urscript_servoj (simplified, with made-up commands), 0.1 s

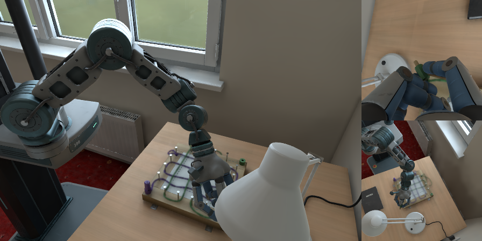R joints 47 -70 47 96 41 18 -126, 673 -133 91, 41 -50 -76, -48 59 -64, 0, tips 0 21 128, 16 0 157, 0 -19 96, -15 0 156. Torso joints 502. Base. Camera 670 -543 665, -21 79 -57, 97 25 0
servoj([0.8117, -1.2224, 0.8251, 1.6763, 0.7105, 0.3201, -2.1908])
rq_move(255)
set_thumb([0.000, 0.021, 0.128])
set_index([0.016, 0.000, 0.157])
set_middle([0.000, -0.019, 0.096])
set_ring([-0.015, 0.000, 0.156])
set_torso([0.502])
set_base([0.000, 0.000, 0.0000])

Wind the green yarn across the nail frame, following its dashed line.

servoj([0.7710, -1.2569, 0.8159, 1.7006, 0.7260, 0.3345, -2.1486])
set_thumb([0.000, 0.029, 0.121])
set_index([0.003, 0.001, 0.150])
set_middle([0.000, -0.024, 0.096])
set_ring([-0.002, 0.000, 0.149])
